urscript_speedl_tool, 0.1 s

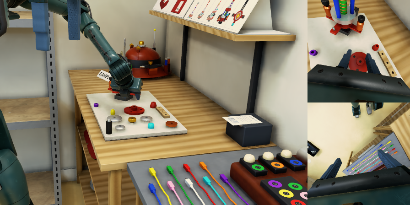R -159 97 614, 0 100 0, 20 0 98, 110. L -70 433 1350, 17 67 72, 97 0 -23, 44. Base. Camera 1273, 1 32 95, 100 -4 0

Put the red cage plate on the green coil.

speedl(in_tool([0.000, 0.000, 0.000, 0.00, 0.00, 0.00]), a=5) # right
rq_move(0) # right
speedl(in_tool([-0.049, 0.028, 0.022, 0.00, 0.00, 0.00]), a=5) # left
rq_move(154) # left
set_base([0.000, 0.000, 0.00])
